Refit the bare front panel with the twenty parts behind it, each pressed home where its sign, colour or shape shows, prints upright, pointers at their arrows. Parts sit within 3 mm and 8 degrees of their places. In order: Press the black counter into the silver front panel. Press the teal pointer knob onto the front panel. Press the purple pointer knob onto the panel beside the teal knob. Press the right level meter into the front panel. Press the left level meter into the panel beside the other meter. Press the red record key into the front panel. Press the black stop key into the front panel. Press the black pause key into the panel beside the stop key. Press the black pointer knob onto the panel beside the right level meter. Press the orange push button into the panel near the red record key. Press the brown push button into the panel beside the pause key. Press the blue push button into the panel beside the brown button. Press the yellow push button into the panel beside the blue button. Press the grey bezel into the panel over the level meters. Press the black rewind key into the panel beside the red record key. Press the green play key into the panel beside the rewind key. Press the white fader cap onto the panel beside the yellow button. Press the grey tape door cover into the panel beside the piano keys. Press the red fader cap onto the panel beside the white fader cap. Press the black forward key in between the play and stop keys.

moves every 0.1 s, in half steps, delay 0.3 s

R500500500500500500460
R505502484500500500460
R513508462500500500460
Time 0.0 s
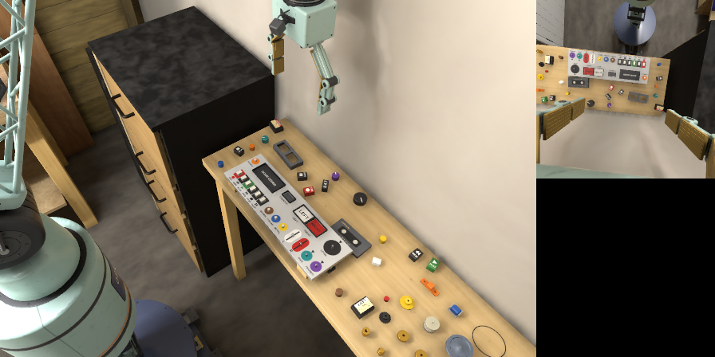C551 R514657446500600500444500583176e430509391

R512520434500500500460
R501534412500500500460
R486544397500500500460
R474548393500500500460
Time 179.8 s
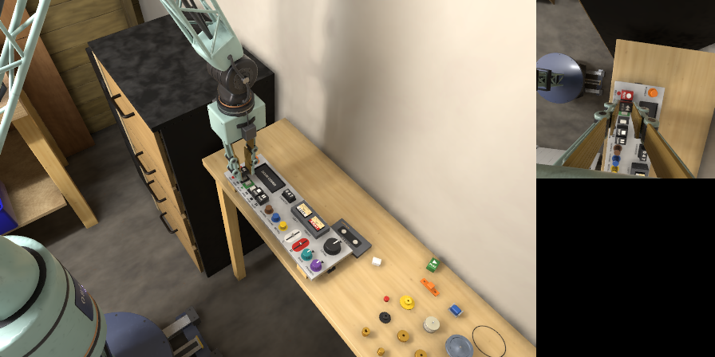C551 R475716433500600500582500558029e431527400

R500510500
R500512500
R500512500
R500508500
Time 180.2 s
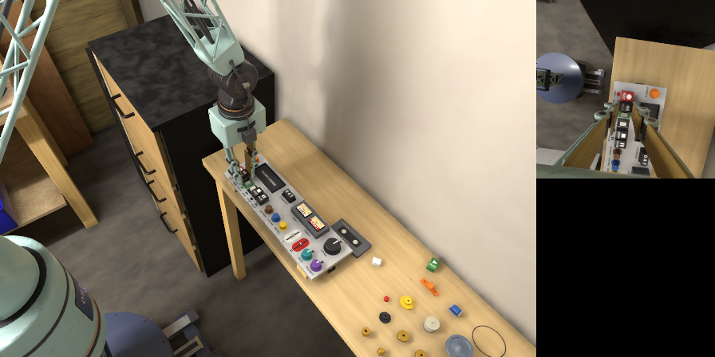C551 R475719433500600500582500558029e433529401

hold
hold
hold
R500502500
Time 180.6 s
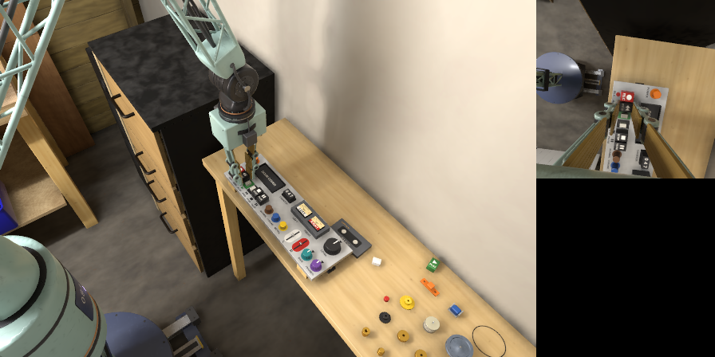C551 R475721433500600500582500558029e434530402

hold
R500506500
R500512500
R500516500
R500520500
R500524500498500500500
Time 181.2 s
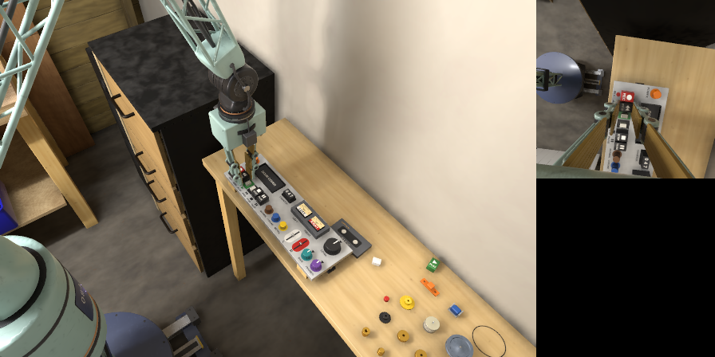C551 R475721433500600500582500558029e434530402

R500528500
hold
hold
R500516500
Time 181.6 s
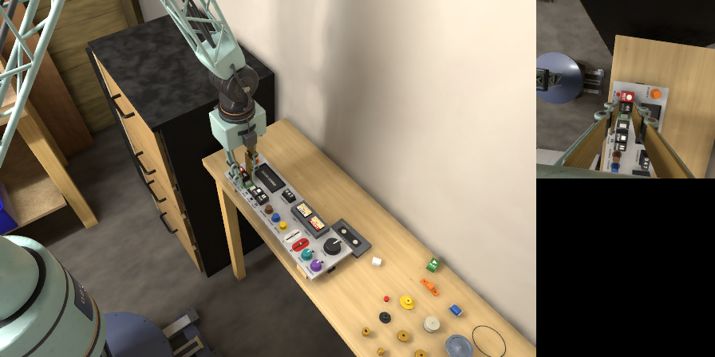C551 R475721433500600500582500558029e435530402

R500504500498500500510
R500500500500500500508
hold
hold
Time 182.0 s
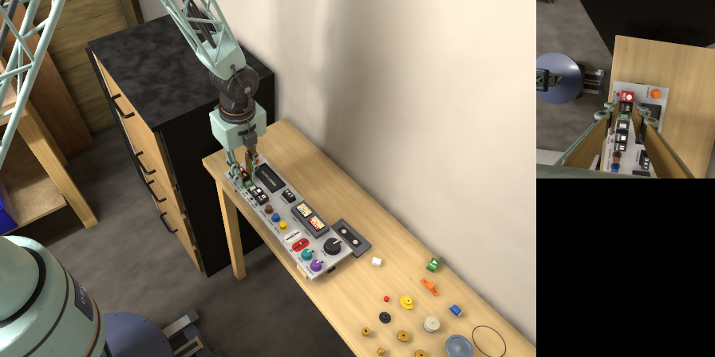C551 R475721433500600500582500558029e434530402

R500496500
R500474502
R506450498500504500495
R539448477502520498500
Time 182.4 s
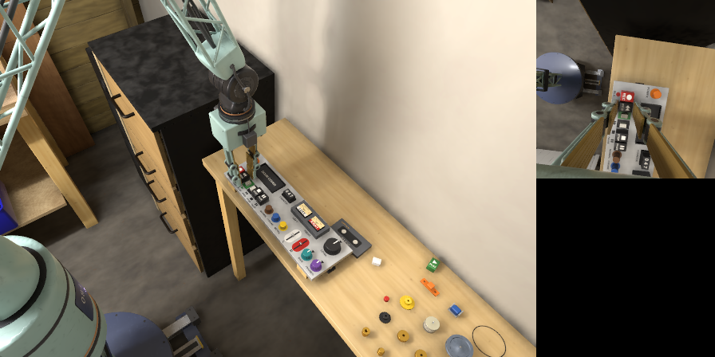C551 R475721433500600500582500558037e434530402

R578460457504536498500
R604478444506540498500
R612484440506536496500
R616490436506534496500
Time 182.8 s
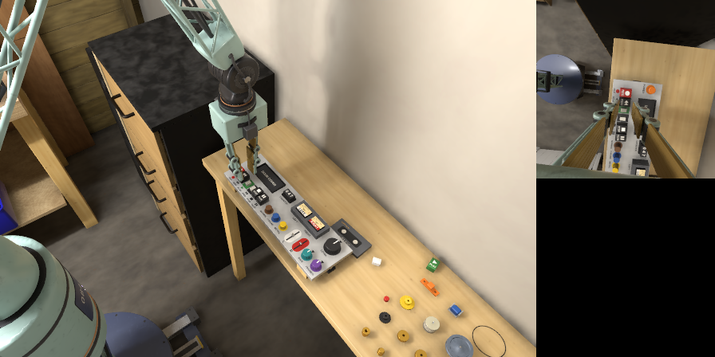C551 R478713432501600500585499553032e431526397

R616494434504532496500
R616496434504532494500
R616498436504530494500
R616498436504530494500
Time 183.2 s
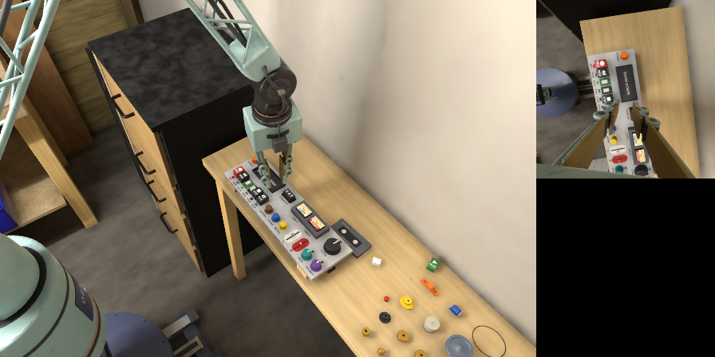C551 R501709419502600505596496528032e440527385

R616500436504530494500
R614500436504530494500
R616502436504530494500
R616504436506530494500
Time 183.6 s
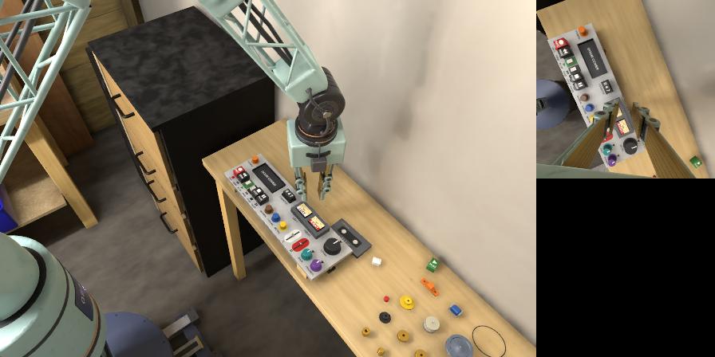C551 R526708406504600508600495506032e452532374

R616504436506530494500
R616504436506532496500
R614508438506532496500
R616510436506532494500
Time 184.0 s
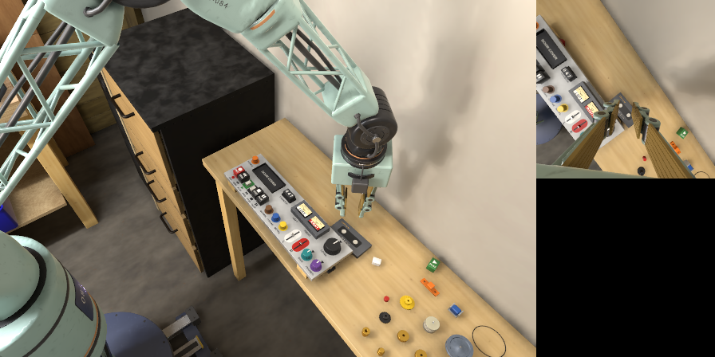C551 R550708392507599511598495483032e463540364

R614512438508532494500
R604514444508532496500
R592516449508530496500
R571516463506526494500
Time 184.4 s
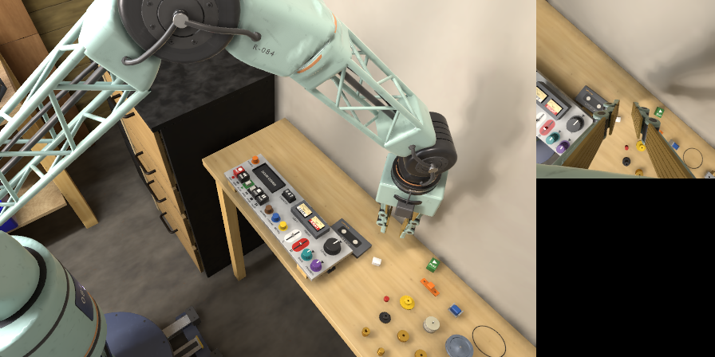C551 R574709379510599514592497461032e475551355

R553516474506524494500
R531514485504518496500
R512512492502510496500
R504506500500504496500
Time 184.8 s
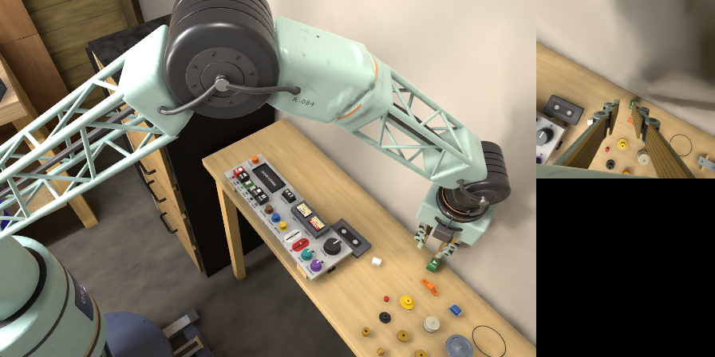C551 R593711368512598517582500442032e485564347

hold
hold
hold
R500524500
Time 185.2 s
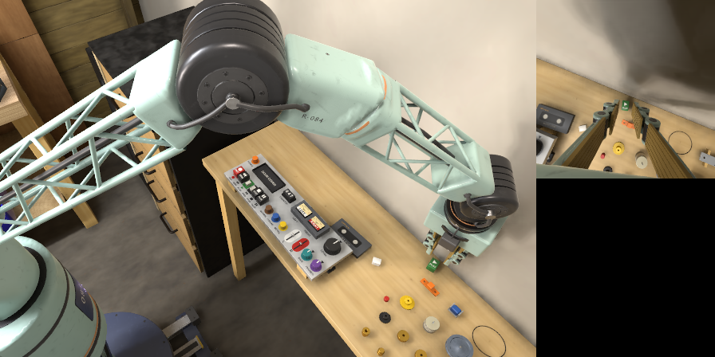C551 R598714366515597518576501435032e487566345

R500544500
R502558500
R500550500
R500542498
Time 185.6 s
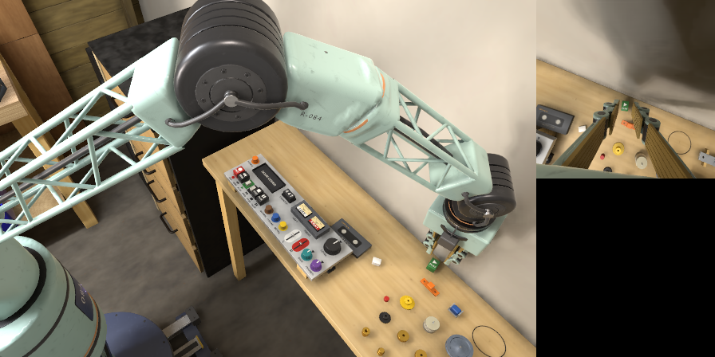C551 R598715366515597518576500435032e487567345

R500532498
R498520500
R498514500
R500508500
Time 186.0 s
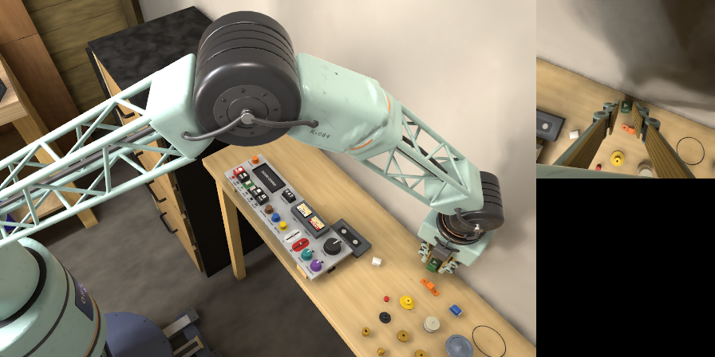C551 R598726366515597518576500435032e491573346

hold
hold
R500500500500500500479
hold
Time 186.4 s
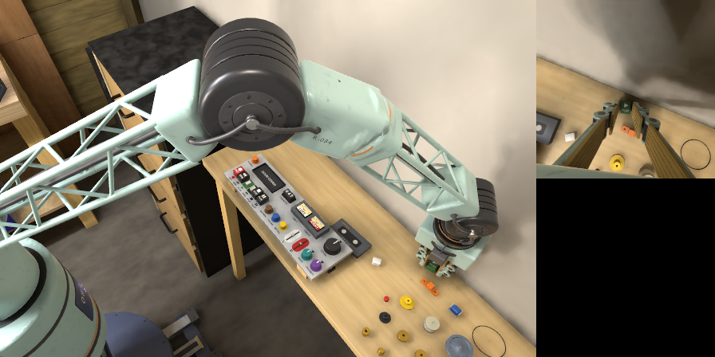C551 R598729366515597518576500435032e492574346

hold
hold
hold
hold
hold
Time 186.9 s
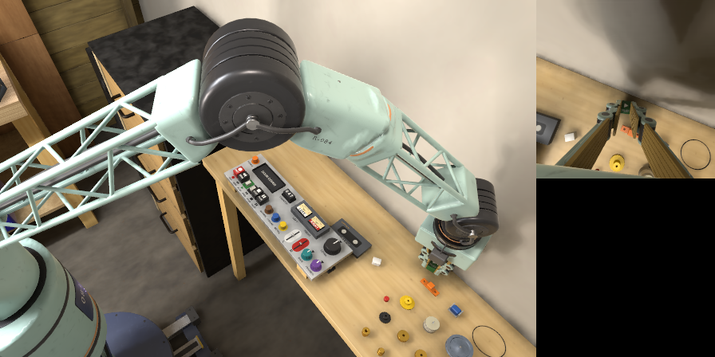C551 R598729366515597518576500435021e492574346

hold
R500476500
R494456502500502500500
R466454507500514500500
R437472514500526500500
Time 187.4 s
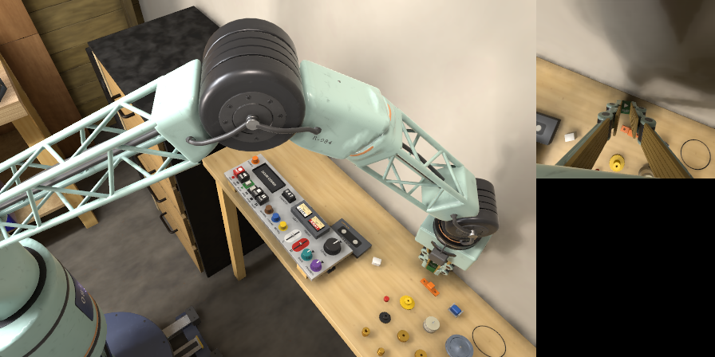C551 R598729366515597518576500435020e492574346

R421492517498530502500
R423506515498528502500
R452528510500518504500
R480536505500508504500
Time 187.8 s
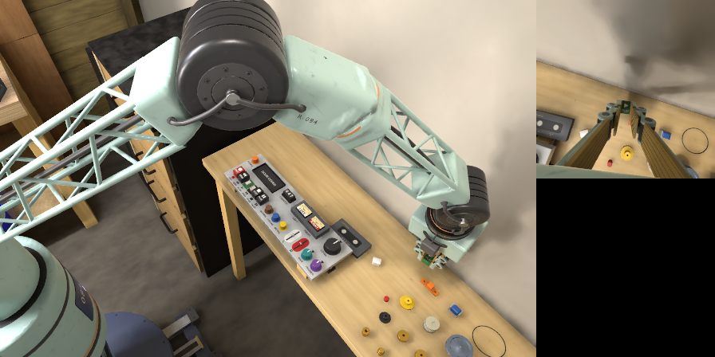C551 R591722367518597517569500428020e485564347

R498534500
R500522500
R500510500
R500508500
